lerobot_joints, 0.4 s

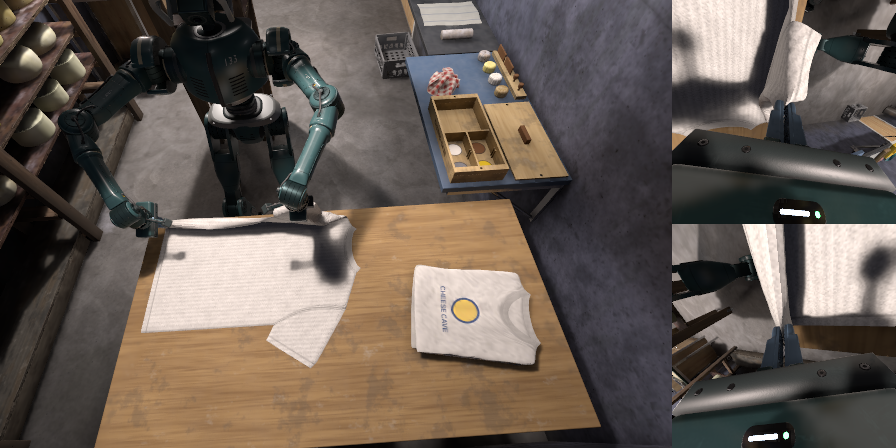R joints 91 32 -116 67 -65 88 -60, 477 -247 72, -43 0 -90, 90 -1 -43, 4. L joints 97 26 -111 54 -64 103 -66, 522 245 169, -43 0 -90, -90 1 43, 4. Torso joints 404. Base. Camera 1139 335 1060, -52 1 -85, 7 100 -3
{"right_j1.pos": 90.9, "right_j2.pos": 32.5, "right_j3.pos": -116.1, "right_j4.pos": 67.5, "right_j5.pos": -65.4, "right_j6.pos": 88.4, "right_j7.pos": -59.9, "right_grip.pos": 4, "left_j1.pos": 96.9, "left_j2.pos": 26.5, "left_j3.pos": -110.8, "left_j4.pos": 53.8, "left_j5.pos": -63.9, "left_j6.pos": 102.9, "left_j7.pos": -65.9, "left_grip.pos": 3, "t1.pos": 403.8, "forward.pos": 0.0, "left.pos": 0.0, "turn_left.pos": 0.0}

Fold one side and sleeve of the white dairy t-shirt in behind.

{"right_j1.pos": 90.8, "right_j2.pos": 32.2, "right_j3.pos": -116.1, "right_j4.pos": 67.0, "right_j5.pos": -65.2, "right_j6.pos": 88.6, "right_j7.pos": -60.1, "right_grip.pos": 5, "left_j1.pos": 96.6, "left_j2.pos": 25.9, "left_j3.pos": -110.8, "left_j4.pos": 52.6, "left_j5.pos": -64.0, "left_j6.pos": 103.1, "left_j7.pos": -66.5, "left_grip.pos": 5, "t1.pos": 403.8, "forward.pos": 0.0, "left.pos": 0.0, "turn_left.pos": 0.0}
